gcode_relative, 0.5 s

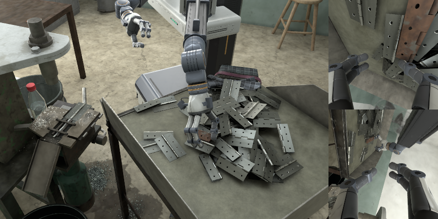R 431 434 193, 0 99 -11, -34 10 94, 26, tips 0 -22 146, 12 21 147, -12 21 147. L 404 883 60, 7 57 -82, -90 -32 -31, 64, tips 0 41 140, 12 -40 141, -12 -40 141. Camera 778 1414 731, -31 -70 -65, -91 40 0

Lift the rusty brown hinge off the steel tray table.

T1 G91 G1 X0.0 Y0.0 Z0.0 A0.0 B0.0 C0.0 S26.9
T2 G91 G1 X13.9 Y-31.8 Z-9.1 A0.0 B0.0 C0.0 S64.4
